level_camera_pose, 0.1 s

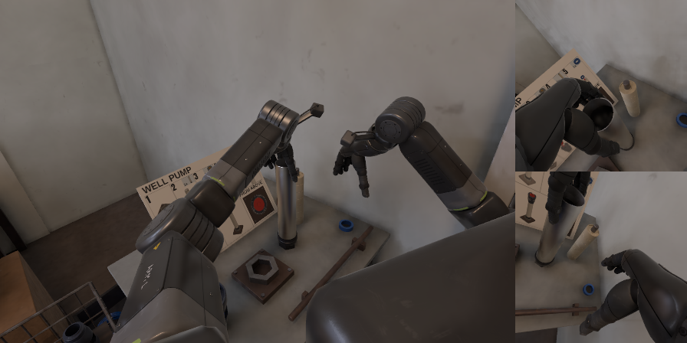R 212 395 604, 0 100 0, -33 0 94, 96, tips 15 -12 123, 21 106 124, 4 106 125, -13 107 122, -28 104 102. L 52 382 663, 24 97 9, 35 0 -94, 80, tips 15 1 124, 21 -94 126, 4 -94 125, -12 -95 122, -27 -96 106. Base. Camera 665, -4 50 87, 100 7 0
R553599401500600500467500594096t500500500i500500500m500500500r500500500l500500500 L513595416524597509535500406080t500500500i500500500m500500500r500500500l500500500 B500500500

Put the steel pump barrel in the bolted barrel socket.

L513595416524597509534500406078t500498500i500502500m500503500r500503500l500507502
